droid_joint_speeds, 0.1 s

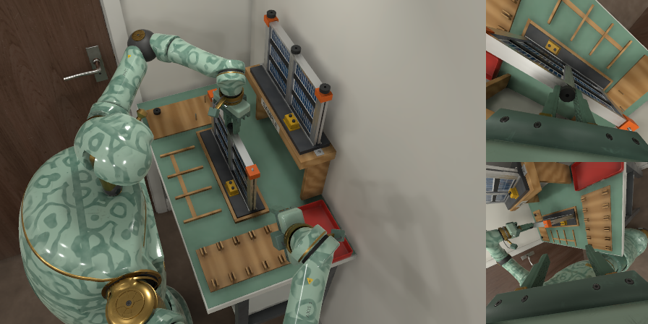R joints 108 59 -73 113 -76 87 -150, 433 -139 326, -3 70 -71, 4 -71 -70, 69. L joints 126 59 -105 113 -113 112 -140, 456 285 212, 1 0 -100, -40 92 0, 27. Torso joints 263. Base. Camera 176 -625 1259, 20 58 -79, 95 -32 1

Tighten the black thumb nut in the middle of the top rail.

[0.00, 0.00, 0.00, 0.00, 0.00, 0.00, 0.00, 0.37, 0.00, 0.00, 0.00, 0.00, 0.00, 0.00, 0.00, 1.00, 0.000, 0.000, 0.000, 0.00]
